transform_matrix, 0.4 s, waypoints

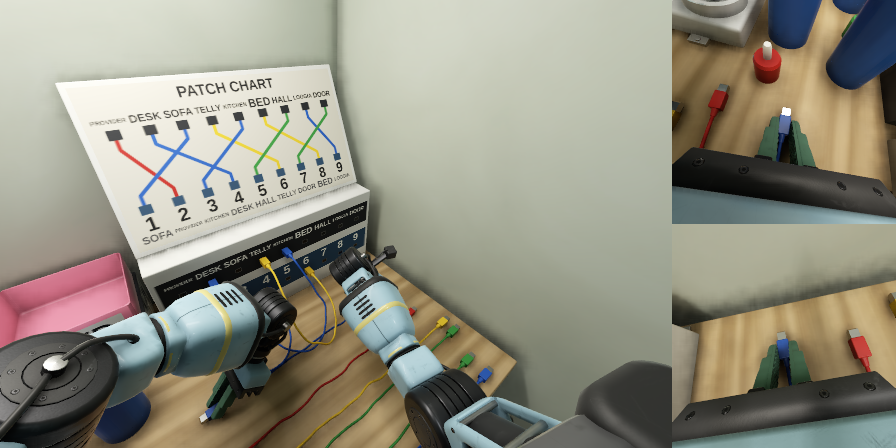R 605 -365 21, 22 -63 -74, -95 -31 -2, 15. L 459 82 21, -22 64 -74, 95 31 -1, 15. Base. Head -22 34. Camera 142 -33 603, 77 -31 -56, -37 -93 0
right matrix: 0.221 -0.950 0.218 0.605 -0.710 -0.311 -0.632 -0.365 0.668 -0.015 -0.744 0.021; gripper: 0.015
left matrix: -0.221 0.950 -0.219 0.459 0.706 0.311 0.636 0.082 0.673 -0.014 -0.740 0.021; gripper: 0.015
base: 0.000 0.000 0.000
head: -0.380 0.592

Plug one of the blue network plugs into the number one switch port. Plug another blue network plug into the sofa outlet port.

right matrix: 0.461 -0.774 0.434 0.576 -0.576 -0.633 -0.517 -0.333 0.675 -0.011 -0.738 0.138; gripper: 0.000
left matrix: 0.056 0.998 0.025 0.447 0.739 -0.058 0.671 0.080 0.671 -0.019 -0.741 0.139; gripper: 0.000
